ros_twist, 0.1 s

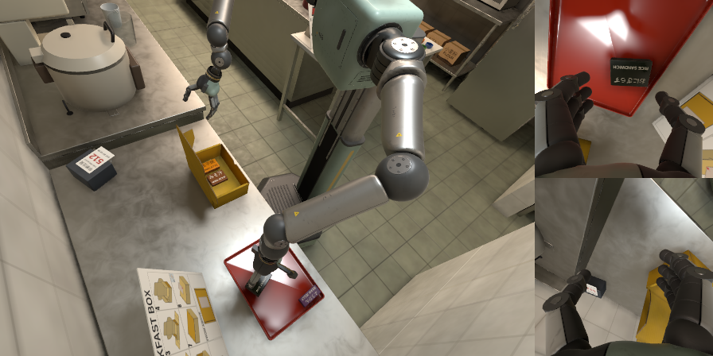R 544 -180 987, 42 1 -91, -75 57 -34, 100, tips 0 -59 145, 23 58 147, 0 58 147, -23 58 147. L 474 527 905, -1 -1 -100, 80 59 -1, 95, tips 0 57 145, 23 -55 147, 0 -55 147, -23 -55 147. Base. Camera 660 730 1780, -29 -50 -81, -94 31 15

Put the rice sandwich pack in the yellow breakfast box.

right_twist: {linear: {x: 0.000, y: 0.000, z: 0.000}, angular: {x: 0.00, y: 0.00, z: 0.00}}
right_gripper: {position: 0.100}
right_thumb: {thumb_x: 0.000, thumb_y: 0.000, thumb_z: 0.000}
right_index: {index_x: 0.000, index_y: 0.000, index_z: 0.000}
right_middle: {middle_x: 0.000, middle_y: 0.000, middle_z: 0.000}
right_ring: {ring_x: 0.000, ring_y: 0.000, ring_z: 0.000}
left_twist: {linear: {x: 0.005, y: 0.029, z: -0.003}, angular: {x: 0.00, y: 0.00, z: 0.00}}
left_gripper: {position: 0.095}
left_thumb: {thumb_x: 0.000, thumb_y: 0.000, thumb_z: 0.000}
left_index: {index_x: 0.000, index_y: 0.000, index_z: 0.000}
left_middle: {middle_x: 0.000, middle_y: 0.000, middle_z: 0.000}
left_ring: {ring_x: 0.000, ring_y: 0.000, ring_z: 0.000}
cmd_vel: {linear: {x: 0.000, y: 0.000}, angular: {z: 0.00}}
